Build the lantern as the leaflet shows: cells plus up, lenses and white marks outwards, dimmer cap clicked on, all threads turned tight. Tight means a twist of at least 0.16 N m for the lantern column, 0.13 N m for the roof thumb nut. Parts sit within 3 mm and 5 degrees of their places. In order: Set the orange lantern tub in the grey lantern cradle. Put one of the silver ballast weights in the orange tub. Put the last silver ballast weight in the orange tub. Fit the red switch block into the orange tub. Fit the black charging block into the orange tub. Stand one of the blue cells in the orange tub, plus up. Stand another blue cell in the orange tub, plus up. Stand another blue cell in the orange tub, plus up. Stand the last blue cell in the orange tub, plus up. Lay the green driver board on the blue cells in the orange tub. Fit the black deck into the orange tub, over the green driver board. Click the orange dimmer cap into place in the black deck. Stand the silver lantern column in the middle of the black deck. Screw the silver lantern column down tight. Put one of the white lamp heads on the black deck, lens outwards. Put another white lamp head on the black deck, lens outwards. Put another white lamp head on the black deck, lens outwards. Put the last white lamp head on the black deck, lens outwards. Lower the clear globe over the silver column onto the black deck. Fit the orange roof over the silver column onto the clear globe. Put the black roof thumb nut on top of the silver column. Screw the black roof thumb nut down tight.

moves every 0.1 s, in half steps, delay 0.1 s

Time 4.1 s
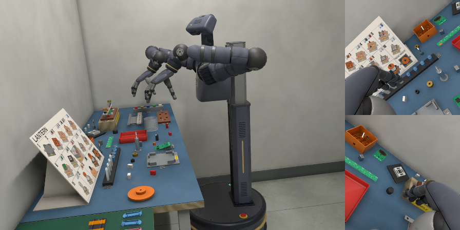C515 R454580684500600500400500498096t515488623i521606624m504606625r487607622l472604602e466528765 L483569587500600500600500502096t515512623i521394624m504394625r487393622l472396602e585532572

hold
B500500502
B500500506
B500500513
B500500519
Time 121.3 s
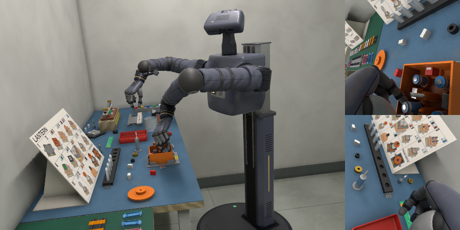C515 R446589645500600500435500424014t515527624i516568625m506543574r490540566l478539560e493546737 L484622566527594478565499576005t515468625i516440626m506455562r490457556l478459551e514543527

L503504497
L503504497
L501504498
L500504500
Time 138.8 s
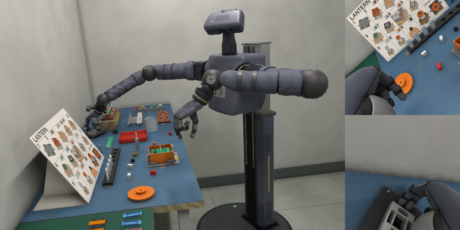C515 R373631685500600500416500554054t515512625i524580626m507581625r490540566l479539559e463553701 L506589513499600500600501499015t515474625i515432625m506457574r490460566l479461560e607547487

Rt500508500i500499500m500499500
R500502500t501505499i499498499m499499499
Rt501513498i499494499m499495498r500500497l500500498
Rt502519496i499489498m499490497
Rr500500497l501500497
Rt502521496i499487498m500488498r500500497
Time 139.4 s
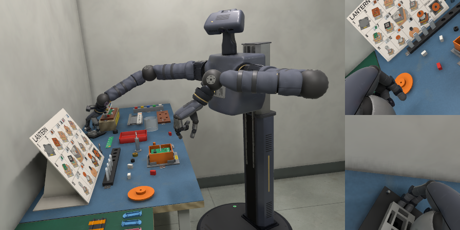C515 R373631685500600500416500554047t515516624i523578625m506578625r490540563l479539557e463553701 L506589513499600500600501499015t515474625i515432625m506457574r490460566l479461560e607547487

R500500500r500500497l501501497
R500494500r500500497
R500484500t501521496r500500497l500500498
R500472500r500501497l500500498
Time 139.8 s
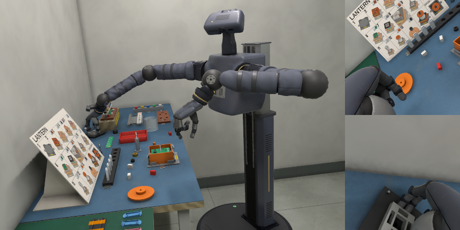C515 R373629685500600500416500554047t515515624i523577625m506577625r491540560l479540554e464553702 L506589513499600500600501499015t515474625i515432625m506457574r490460566l479461560e607547487

R500460500
R500442500
R501428498t501522496r499501499l500501499
R508422491500490500500e514460521
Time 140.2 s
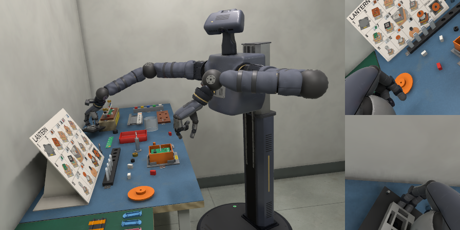C515 R373618685500600500416500554047t515515624i523577625m506577625r491541557l479540552e465548705 L506589513499600500600501499015t515474625i515432625m506457574r490460566l479461560e607547487

R518428481500478500500
R536450465500462500500r500501499l500501499
R550474448498448499500
R557486440498440499500
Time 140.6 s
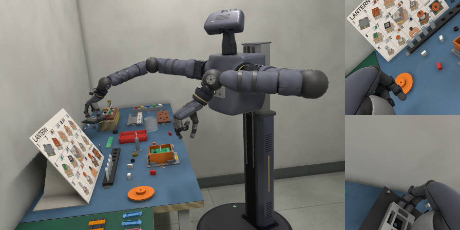C515 R380607677500600500404500529047t515515624i523577625m506577625r490542556l478542551e470543713 L506589513499600500600501499015t515474625i515432625m506457574r490460566l479461560e607547487

R560490436500438500500r500502499
R562490434500438500500
R562492434498436499500e521500528
R562494434498436499500e515494517
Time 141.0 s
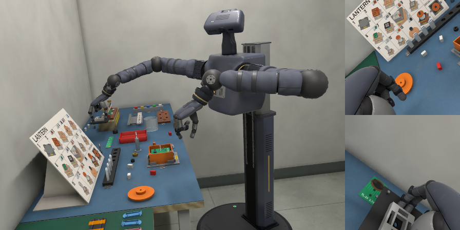C515 R393604663500600501401500483047t515515624i523577625m506577625r490543556l478542551e476543721 L506589513499600500600501499015t515474625i515432625m506457574r490460566l479461560e607547487

R562494434498438499500e511502514
R562496434498438499500e505502507
R562496434498436499500e500500500
R560496433498436499500
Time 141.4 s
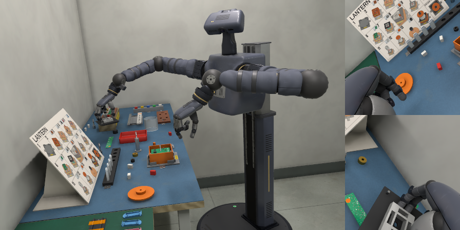C515 R406603649500600500420500440047t515515624i523577625m506577625r490543556l478542551e477543723 L506589513499600500600501499015t515474625i515432625m506457574r490460566l479461560e607547487

R560498433498436499500
R562498434500438500500
R563498433500438500500
R563498433500436497500
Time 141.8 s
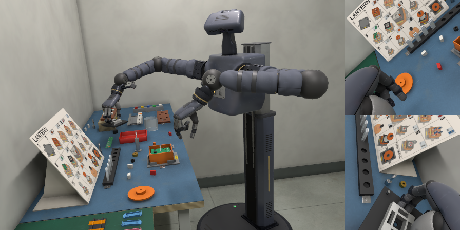C515 R419603634499600501456500410047t515515624i523577625m506577625r490543556l478542551e475544720 L506589513499600500600501499015t515474625i515432625m506457574r490460566l479461560e607547487

R562500434500436497500
R560500433498438499500e472504459
R562500434498438499500t500522496m500489497e471498453
R560500436500438500500
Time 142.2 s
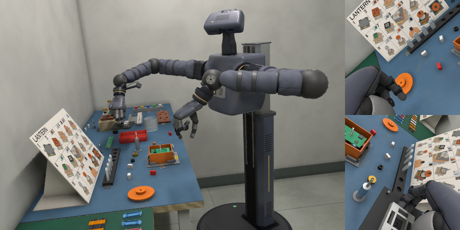C515 R432603620500600500502500400047t514515624i523577625m506577625r490543556l478542551e469544711 L506589513499600500600501499015t515474625i515432625m506457574r490460566l479461560e607547487

R560502436500438500500
R562502434498438499500
R562502434500438497500
R562502434500438500500e472506418
